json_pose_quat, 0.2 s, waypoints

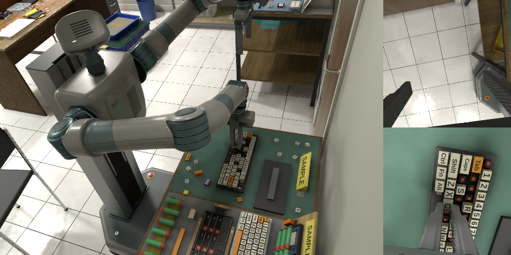R 519 105 48, 0 -11 -99, 100 4 0, 14. L 443 506 268, 0 0 -100, 0 -100 0, 128. Base. Camera 768 -665 972, -35 62 -70, 92 38 -13
{"right": {"position": [0.519, 0.105, 0.048], "rotation": [0.037, 0.692, 0.720, -0.037], "gripper": 0.014}, "left": {"position": [0.443, 0.506, 0.268], "rotation": [0.000, -1.000, 0.000, 0.001], "gripper": 0.128}, "base": [0.000, 0.000, 0.000]}

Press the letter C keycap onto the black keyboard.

{"right": {"position": [0.519, 0.105, 0.045], "rotation": [0.037, 0.692, 0.720, -0.038], "gripper": 0.024}, "left": {"rotation": [0.000, -1.000, 0.000, 0.002]}}
